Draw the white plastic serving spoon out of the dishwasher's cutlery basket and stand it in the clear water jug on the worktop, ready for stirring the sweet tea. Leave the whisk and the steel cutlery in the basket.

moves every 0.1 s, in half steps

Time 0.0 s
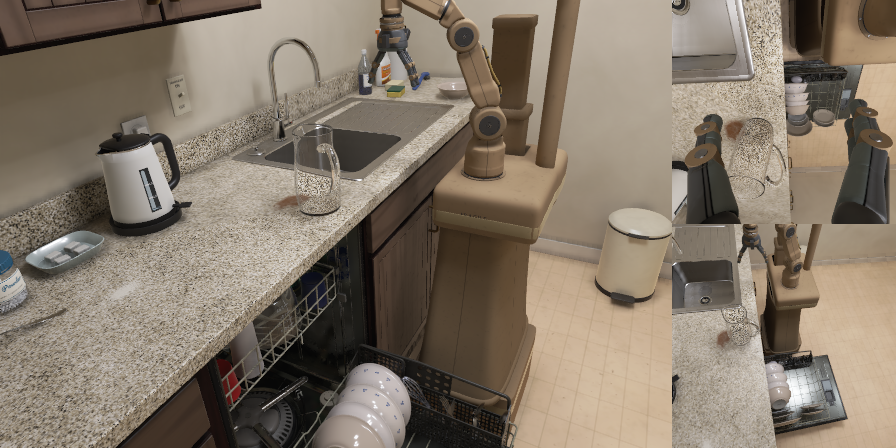C528 R530571571500600500586500449106t500437622i510562623m490562623e572546565

R498500499
R500514488500488500500t500506500i500494500m500494500
R502534469499470502500t500512500i500489500m500489500
R502554448496450503500i500489500m500489500
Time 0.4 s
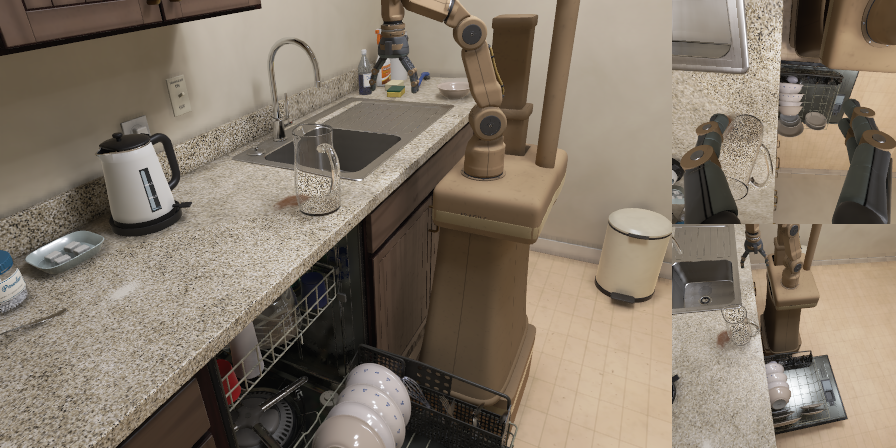C528 R530576567500600499593500463096t500445623i510554624m490554624e576545564

R502574430495432504500t500503501i500498501m500498501
R503584421494422506500t500513502i500491502m500491502
R504586420494418506500t500500499i500498499m500498499
R506586421494418506500i500499499m500499499
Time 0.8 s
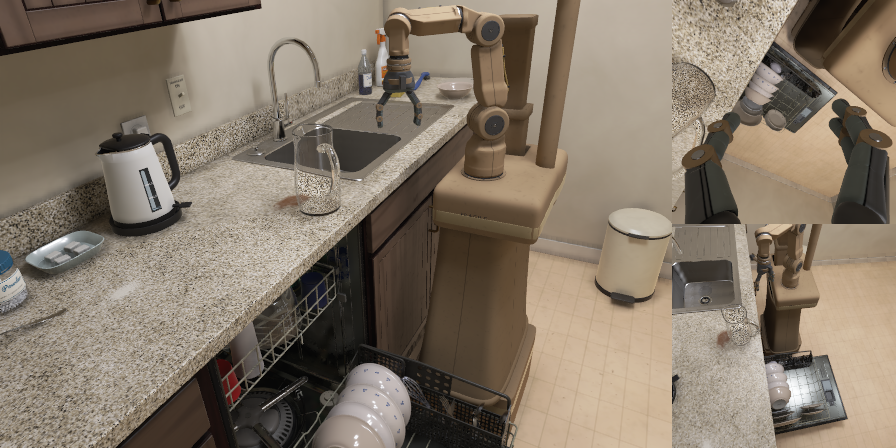C528 R531595550498600495598503522082t500452624i510548624m490548624e584543562

R506586421493418505500t500497498
R505588422493418505500t500511501i500492501m500492501
R504588424494418506500t500501500i500500499m500500499
R499592433493418508500t500508500i500494500m500494500
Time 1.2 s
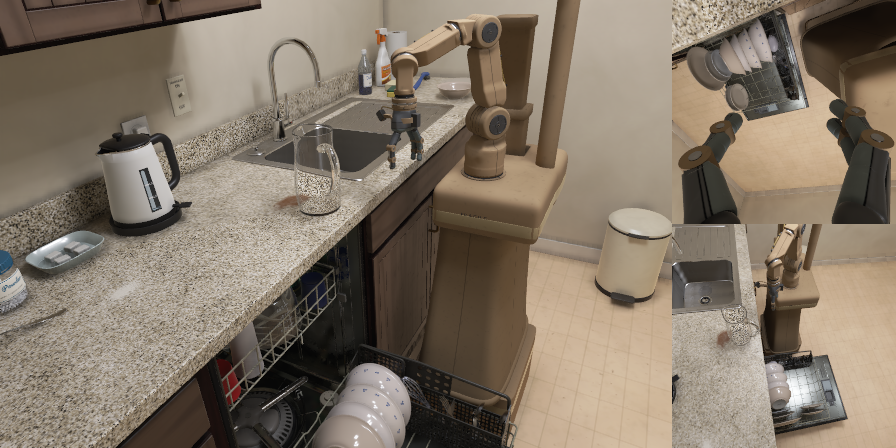C528 R533615532499600490567508574078t500454623i510546624m490546624e581544559

R494600446494416510500t500494499i500504499m500504499
R488608461495416513500
R480612475495418513500
R478614483494420515500
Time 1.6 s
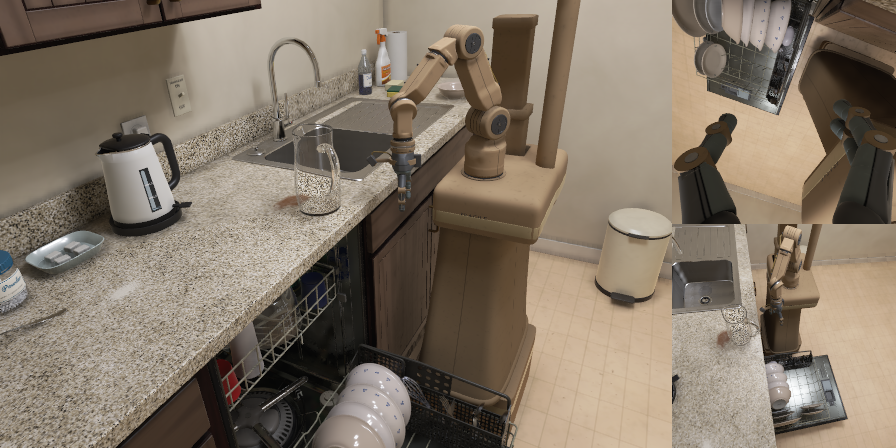C528 R530639524499599485510515598085t500450622i510549623m490549623e570548552

R477614487494420515500
R477614487496420516500
R476614486495420518500
R476614486495418518500
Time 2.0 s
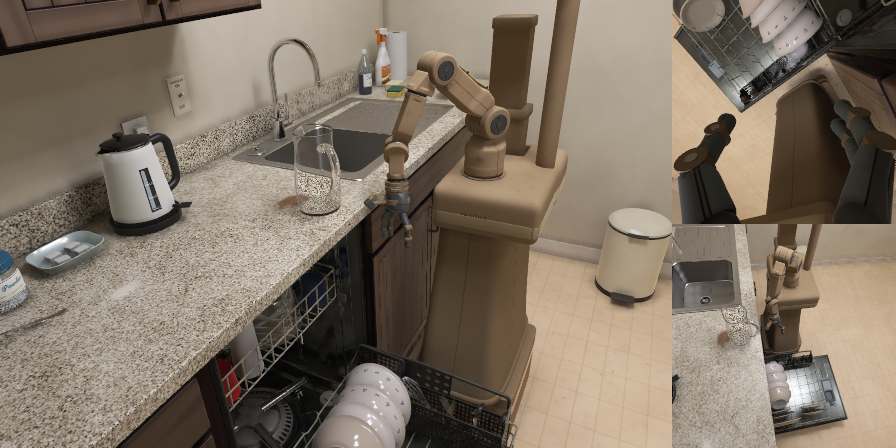C528 R526664521498598480451517585086t500449622i510550623m490550623e553561545

R477616487496418516500
R479602488497430514500
R483580490496444511500
R488550493498464508500
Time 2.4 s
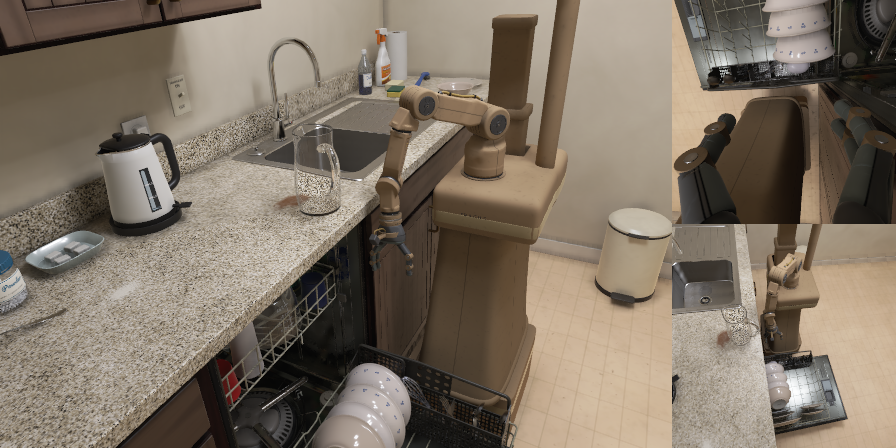C528 R522685519500597477416512552086t500449622i510550623m490550623e542579541

R493520496498484503500
hold
hold
hold
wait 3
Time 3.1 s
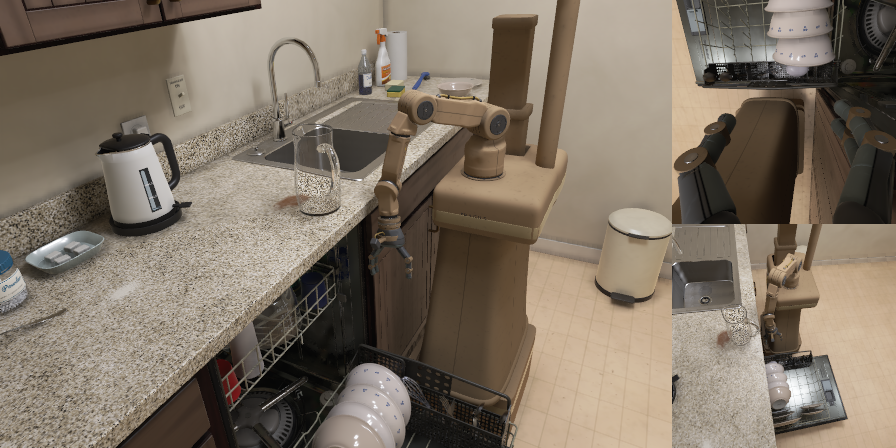C528 R522686518500597476414512549086t500449622i510550623m490550623e541582541

hold
R498506499
R498514499e500514500
R497524501e502524501
R499532502e502532501
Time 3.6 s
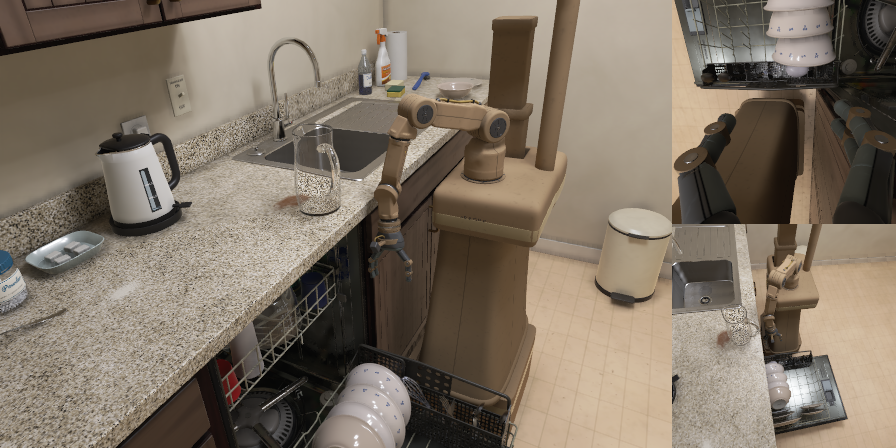C528 R522689518500597476414512549086t500449622i510550623m490550623e541585541

R500538500e500538500
R498546499e499544497
R498552499e497550498
R500544500e498542499
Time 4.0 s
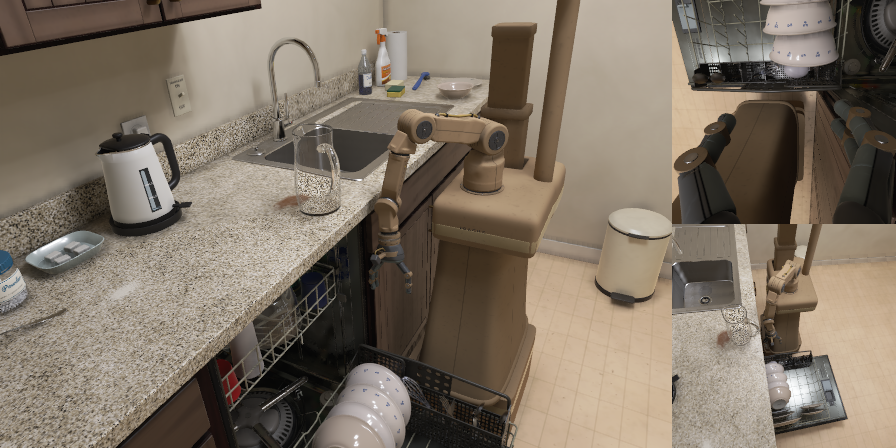C528 R522699518500597476414512549086t500449622i510550623m490550623e541595541

R500536500e500536500
R500534500e502534501
R500540500e500540500
R498540499e500540500
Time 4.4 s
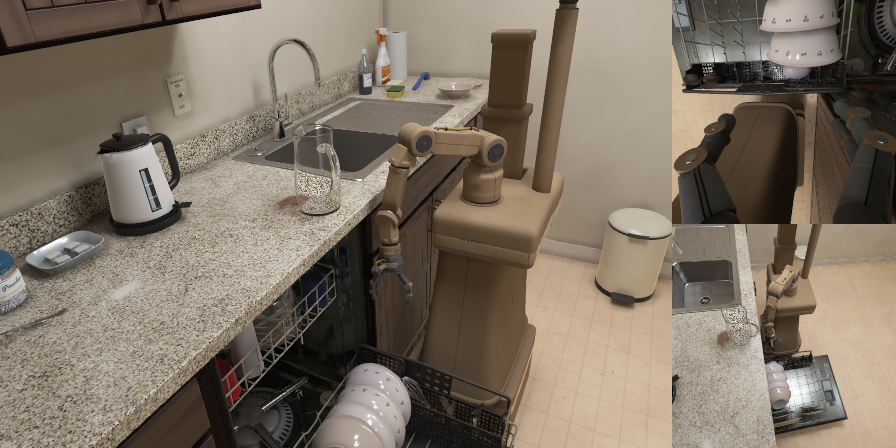C528 R522708519500597476414512549086t500449622i510550623m490550623e541603541

R498540499e500540500
R500540500e500538500
R500538500e500536500
R500536500e500536500
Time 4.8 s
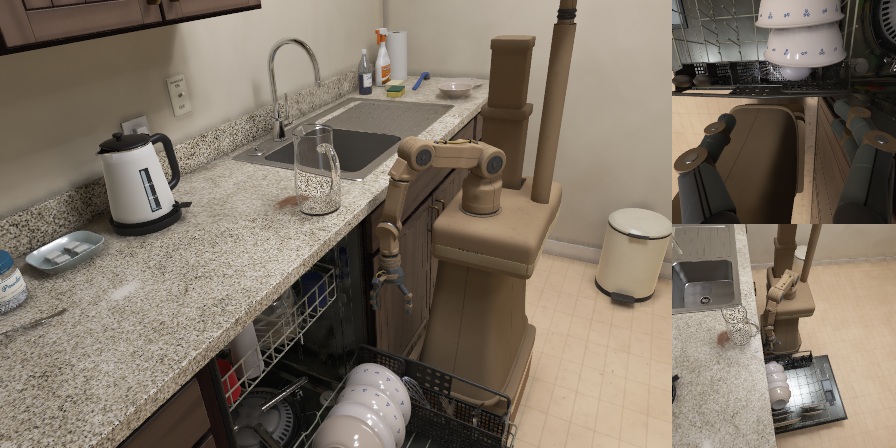C528 R522717518500597476414512549086t500449622i510550623m490550623e541612540

R500536500e500536500
R499536502e500536500
R497536501e500536500
R498534499e500534500
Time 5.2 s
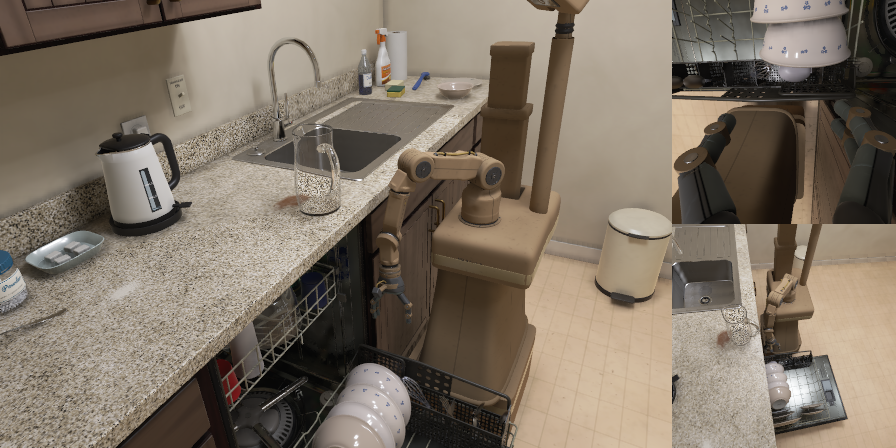C528 R522725519500597476414512549086t500449622i510550623m490550623e541620541

R500532500e503530499
R500538500e500536500
R500534500e500534500
R500532500e502532501
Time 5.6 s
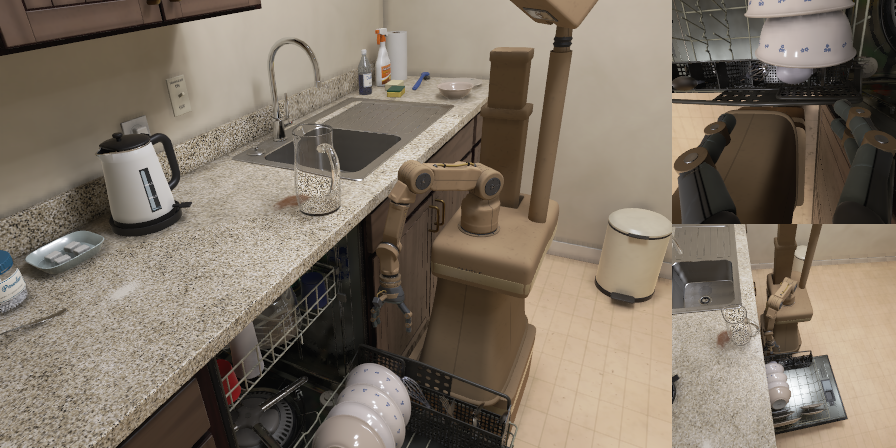C528 R522732518500597476414512549086t500449622i510550623m490550623e541628541

R500540500e500540500
R498540499e500540500
R498538499e500538500
R500538500e500536500
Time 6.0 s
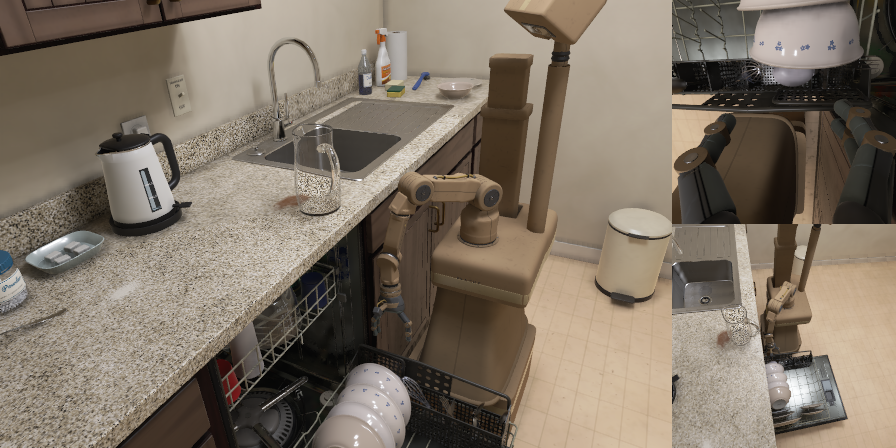C528 R522741518500597476414512549086t500449622i510550623m490550623e541637541

R500536500e500534500
R500528500e502530501
R500520500e503522502
R498510499
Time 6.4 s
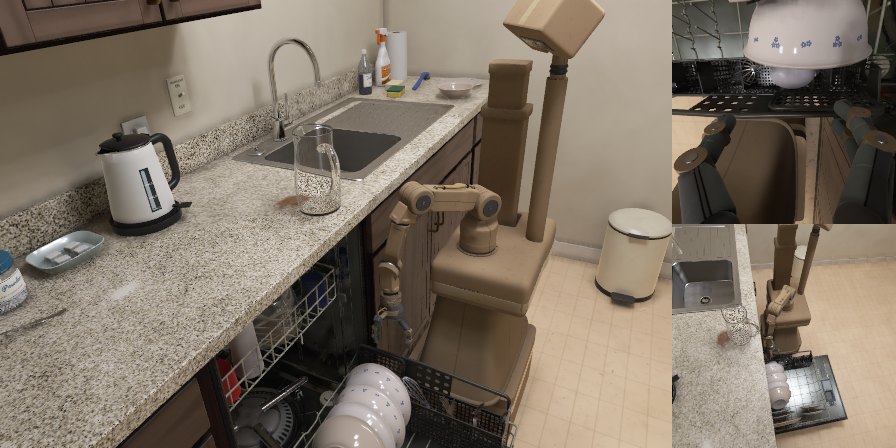C528 R522747518500597476414512549086t500449622i510550623m490550623e541643541

hold
R499502502
hold
R500502500
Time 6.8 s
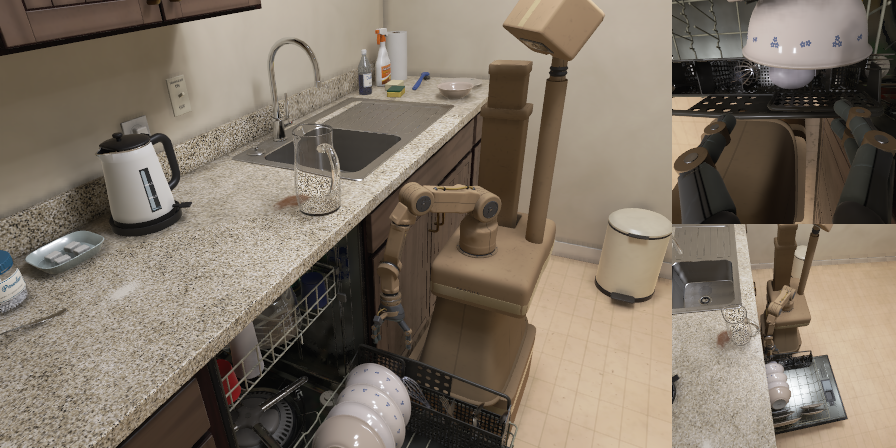C528 R522748519500597476414512549086t500449622i510550623m490550623e541643541

hold
R497508498500502500500
R491522495501506498500
R485536494502510497500
R480550491500512496500
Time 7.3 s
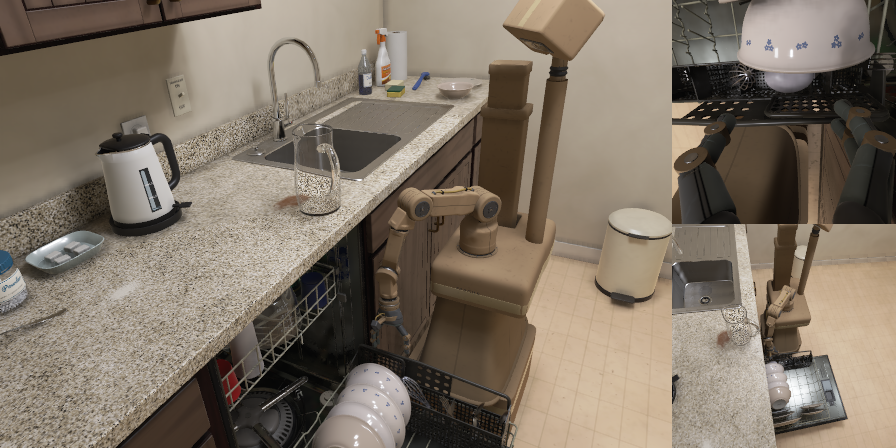C528 R520752518500597477416513553086t500449622i510550623m490550623e540648540

R478556490498512495500
R480556491499510493500
R484552491499508493500
R492550491497504494500
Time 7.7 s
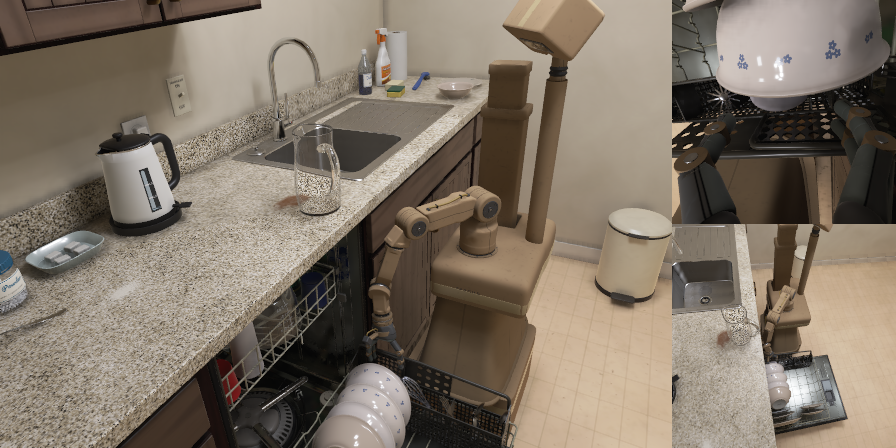C528 R516765516504597477421518559086t500449622i510550623m490550623e538663540

R496544491496500495500
R498536492496500495500
R500530491496500495500
R502528492496500495500
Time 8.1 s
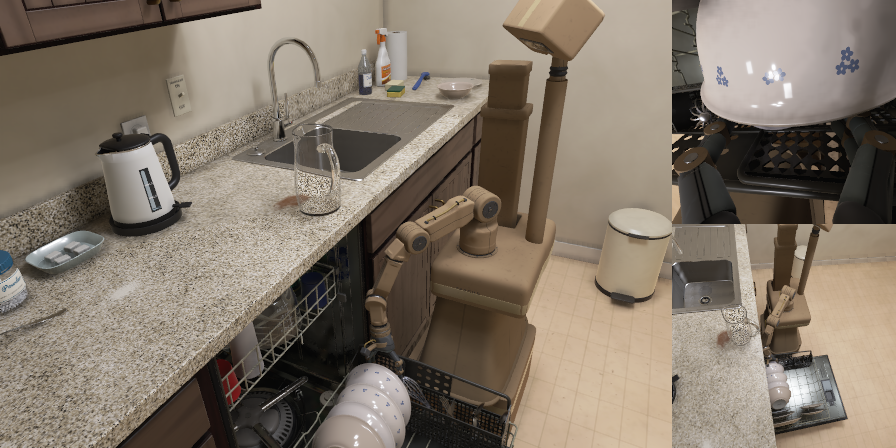C528 R516773514508596474422523558086t500449622i510550623m490550623e539675541

R502526492496500495500
R502524492497500496500
R501520494499500497500
R500516496499500497500
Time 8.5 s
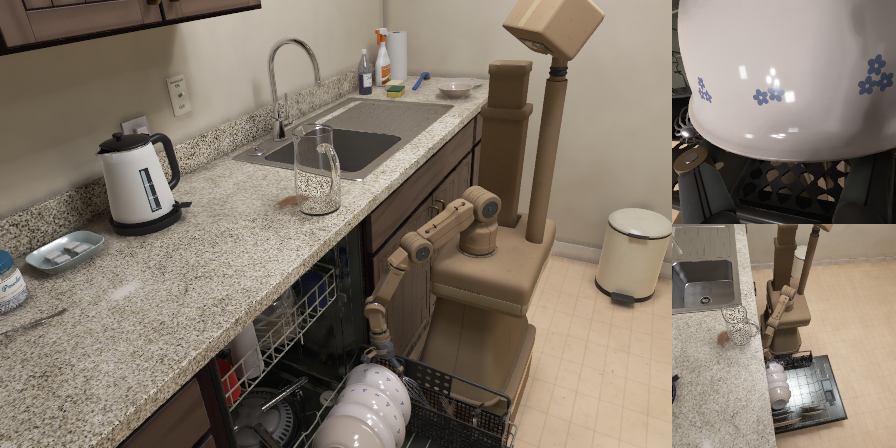C528 R517778512511595472423526558086t500449622i510550623m490550623e542683542

R502510497
hold
hold
hold
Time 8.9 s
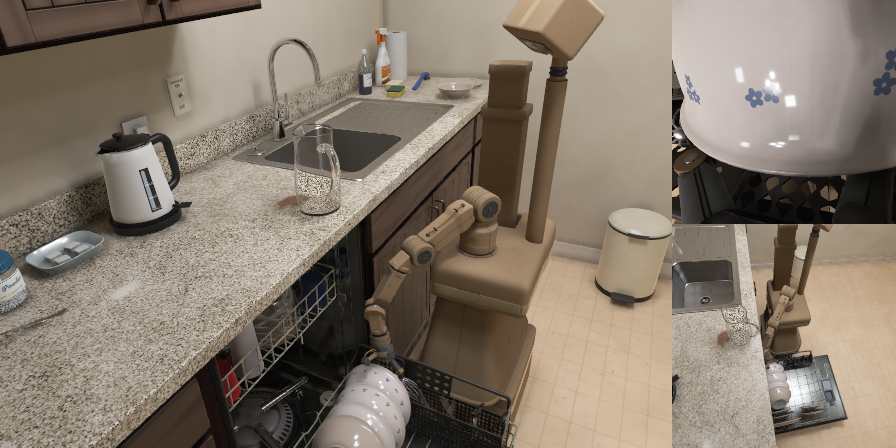C528 R517779512512595472423527558086t500449622i510550623m490550623e543686542

Rt500507500i500495500m500495500
Rt500513500i500489500m500489500
Ri500488500m500488500
Rt500499500i500501500m500488500
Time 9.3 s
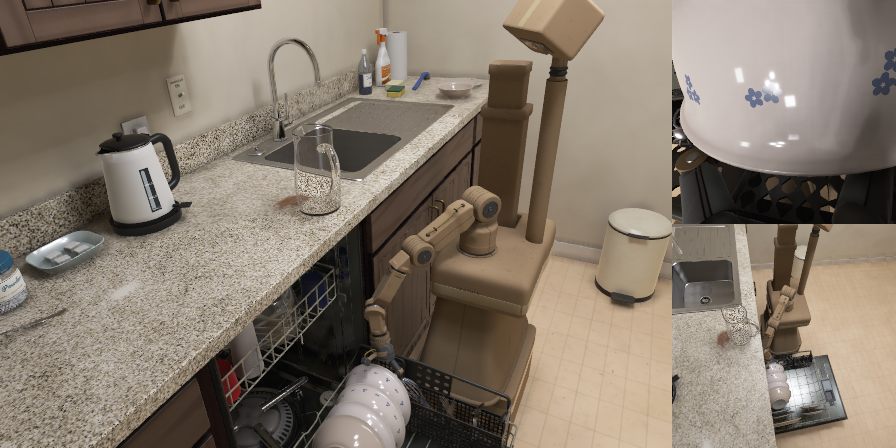C528 R517779512512595472423527558073t500456622i510546623m490541623e543686542

Rt500495500i500501500m500488500
Rm500488500
Rt500503500i500496500m500501500
Rt500511501i500492501m500502500
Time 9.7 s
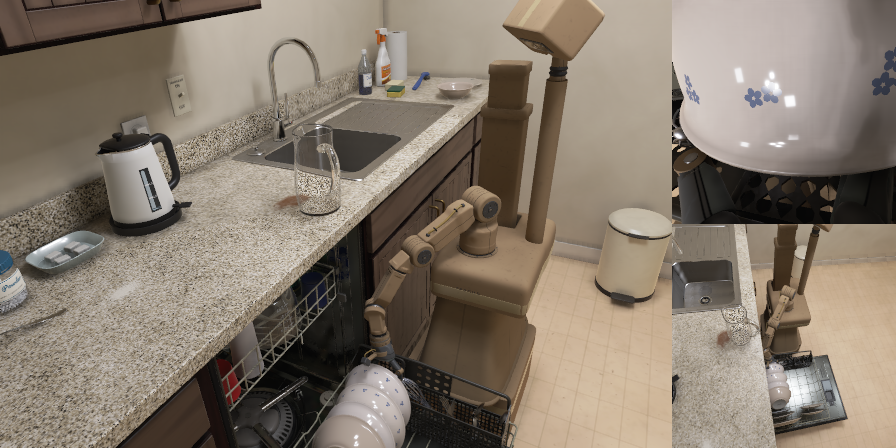C528 R517779512512595472423527558074t500452622i510546623m490534623e543686542

Rt500517501i500489501m500500499
Rt500513500i500491500m500494499
Rt500513499i500487500m500491499
Ri500486500
Rt500511500
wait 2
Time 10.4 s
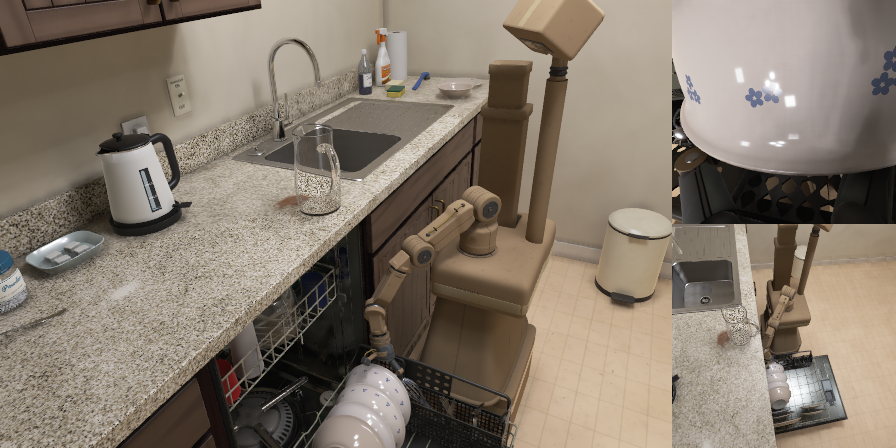C528 R517779512512595472423527558070t500456622i510546623m490534623e543685542

R501496503498498499500
R503490504497494496500
R504482505497490496500
R506476506497486496500
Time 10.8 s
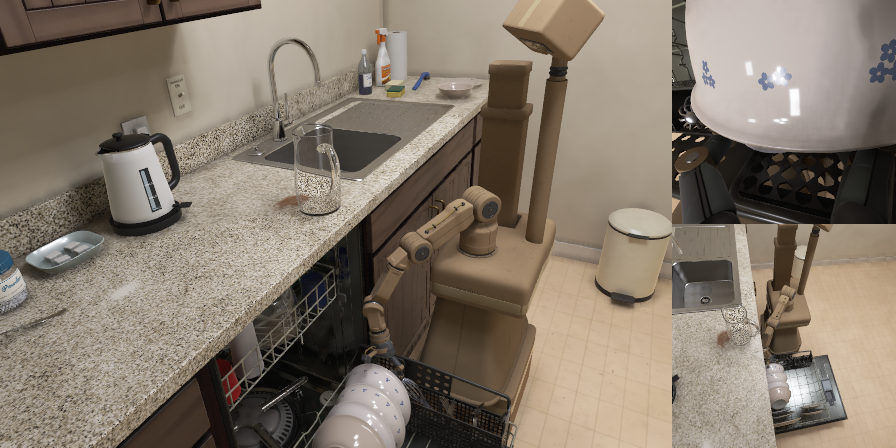C528 R518776513515594471420529553069t500456622i510546623m490533623e541683543

R506474506499484497500
R506476506501484498500
R506478506503484499500
R506480506505484498500
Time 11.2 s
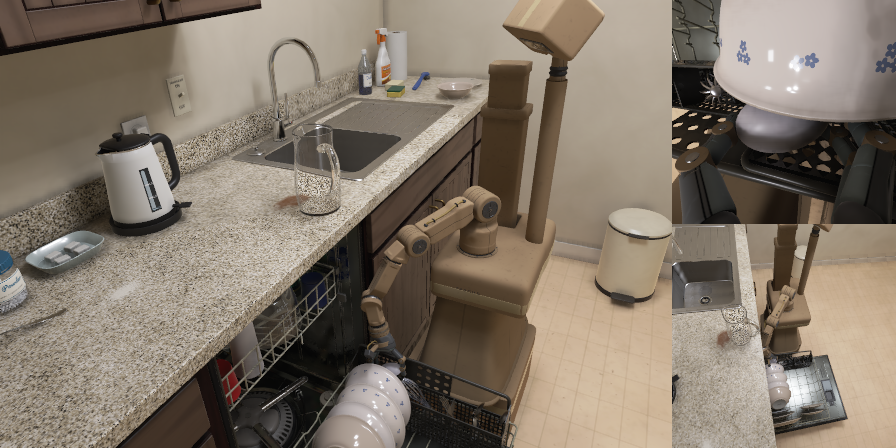C528 R519771514520595474415530543069t500456622i510546623m490533623e539677542

R506482506506486497500
R506482506504486497500
R506482506503488499500
R509484505502490501500
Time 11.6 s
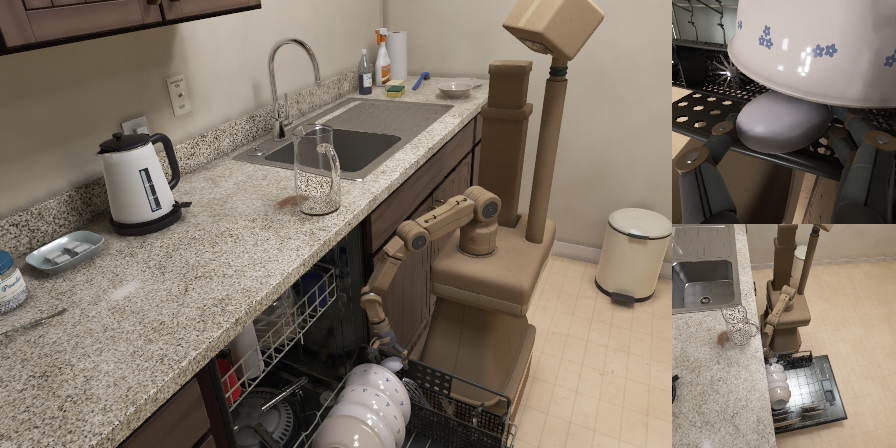C528 R521767516523595479411529535069t500457622i510546623m490532623e539673541

R509484505499494502500
R507482504498496503500
R508480502497498505500
R509476500498500508500
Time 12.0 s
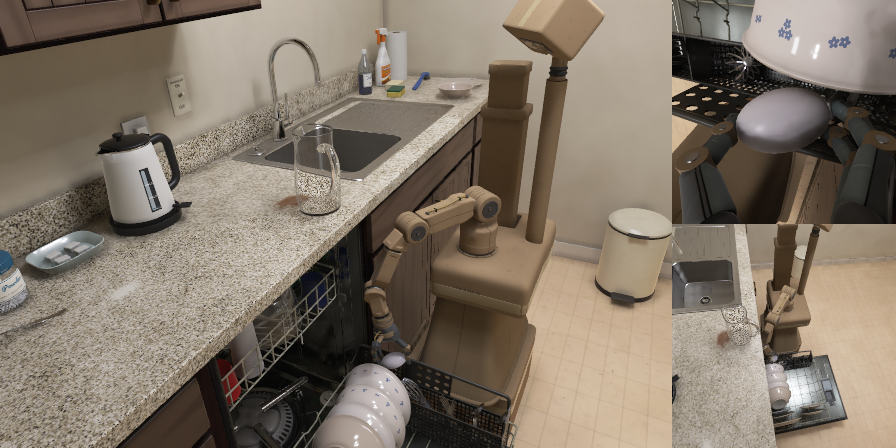C528 R522763516520596478409526532069t500456622i510546623m490532623e538665540

R511466497500504509500
R515458494503506511500
R515444490506508515500
R514428487506510517500
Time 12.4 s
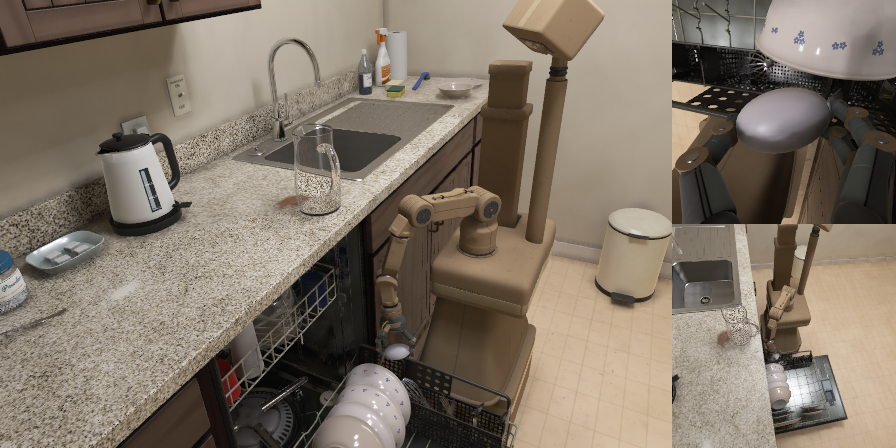C528 R525752514508598480409515538069t500456622i510546623m490532623e541651537

R518414485507510516500
R520404481505508512500t500512500m500496500
R521400482502504508500
R521404482503502504500
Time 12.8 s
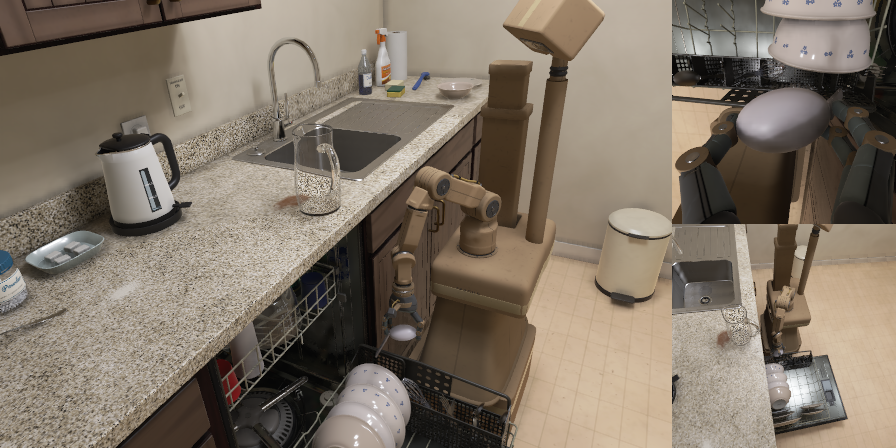C528 R529730510497598483410505543069t500457622i510546623m490533623e551630536

R518420485502502501500
R513440489502502501500
R507468495
hold
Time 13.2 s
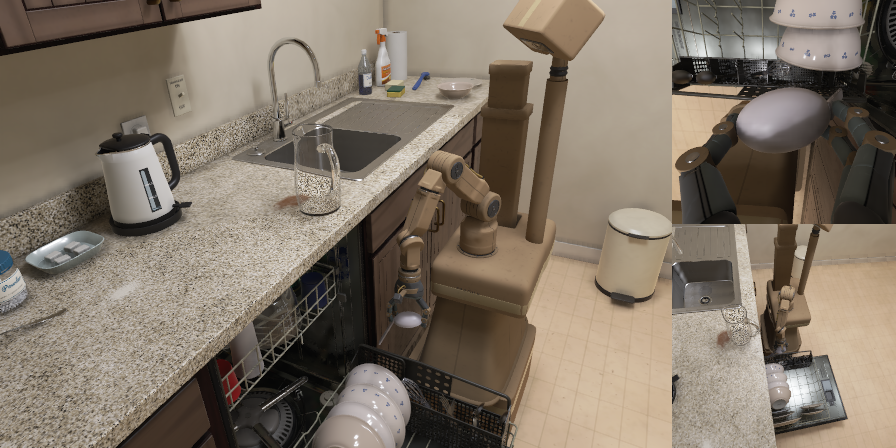C528 R532719509496599484410504544069t500457622i510547623m490533623e559621538

hold
hold
hold
R497496501
R498490499
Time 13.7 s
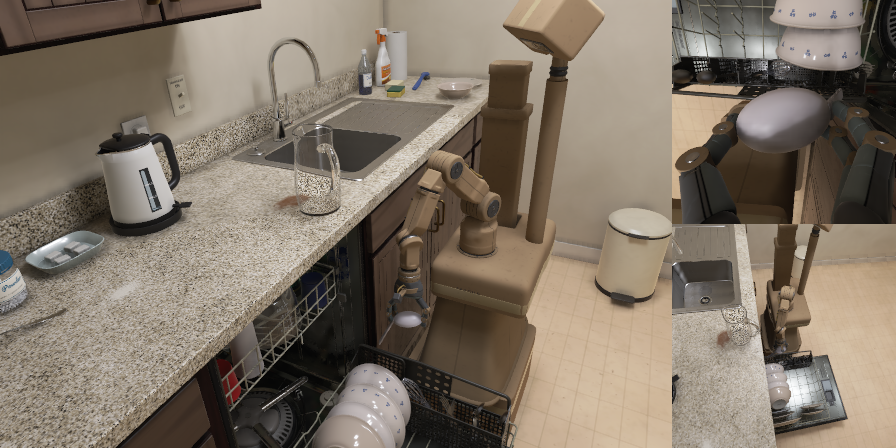C528 R532719509496599484410504544069t500457622i510547623m490533623e559621538

R500484500e502484501
R500478500e498476499
R497474501e498470499
R498468499e498466499
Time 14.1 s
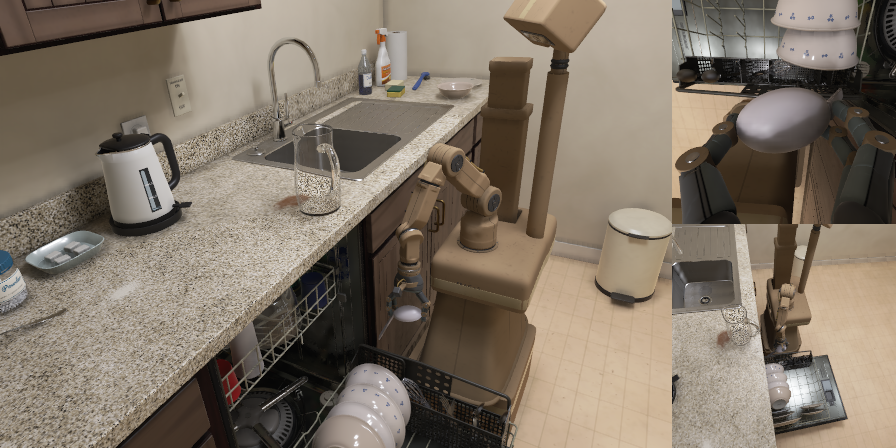C528 R532713509497599484410504544069t500457622i510547623m490533623e559616538

R500460500e500460500
R500456500e503456502
R499450502e505454503
R497450501e505454503
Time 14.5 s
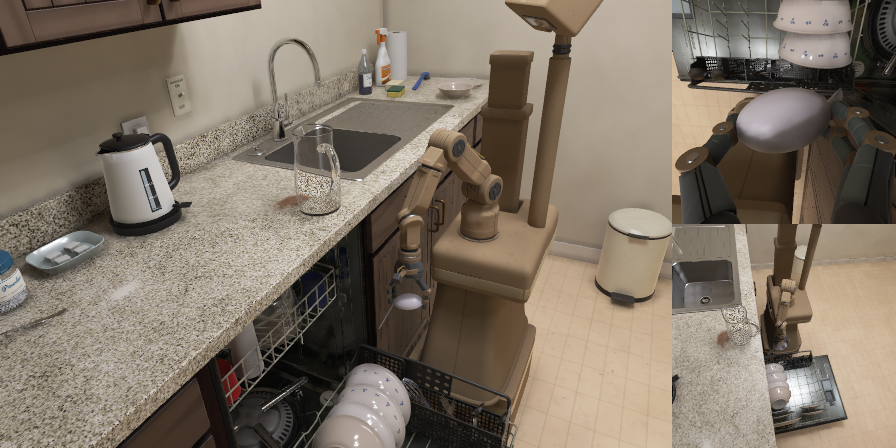C528 R532703509497599484410504544069t500457622i510547623m490533623e560606539

R498458499e502458501
R500464500e500462500
R500462500e500462500
R497460501e500460500
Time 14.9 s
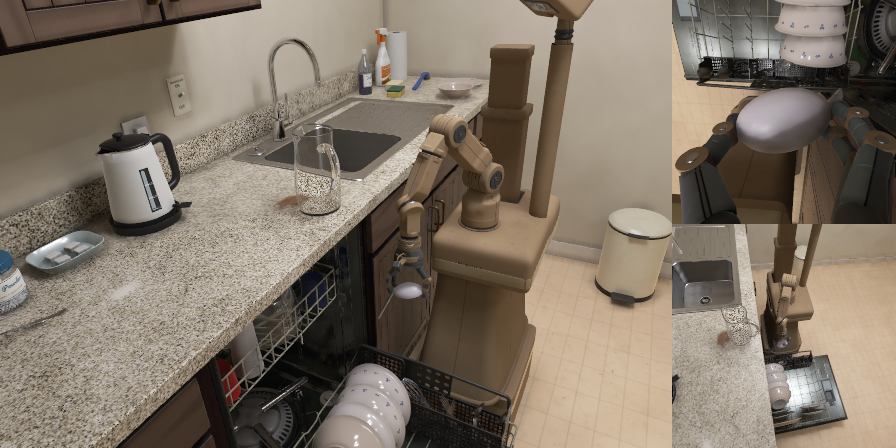C528 R532694509497599484410504544069t500457622i510547623m490533623e560597539

R497460501e500460500
R500462500e500462500
R500464500e501462498
R498462499e500460500
